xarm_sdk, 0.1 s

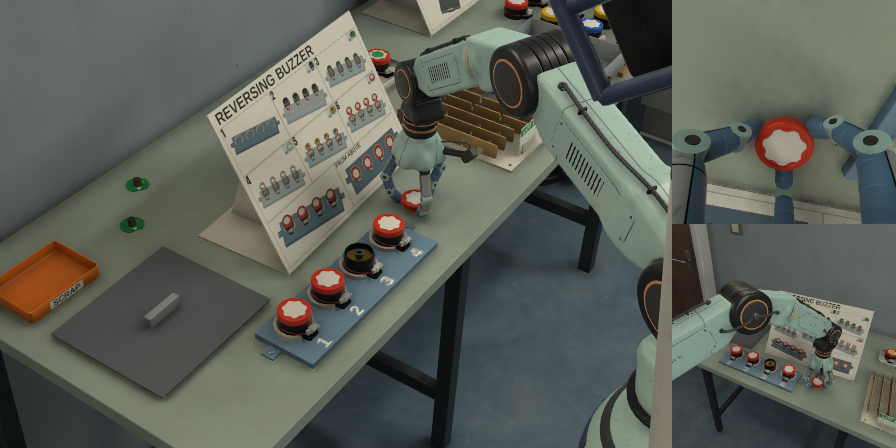R 561 -300 816, 0 -1 -100, 19 98 -1, 46, tips 0 -31 145, 27 16 146, -27 16 145. Base. Camera -231 1038 1996, 46 -63 -62, -81 -59 1
arm.set_servo_cartesian([561.2, -299.9, 815.8, -179.5, -0.2, 169.1])
arm.set_gripper_position(278)
arm.move_thumb(0.0, -30.8, 145.4)
arm.move_index(27.2, 15.5, 145.6)
arm.move_middle(-27.3, 15.8, 145.4)
base.move(0.0, 0.0, 0.0)

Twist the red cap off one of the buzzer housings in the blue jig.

arm.set_servo_cartesian([561.2, -299.8, 816.0, -179.5, -0.2, 169.1])
arm.set_gripper_position(236)
arm.move_thumb(0.0, -31.8, 145.4)
arm.move_index(28.2, 15.5, 145.6)
arm.move_middle(-28.3, 16.8, 145.4)
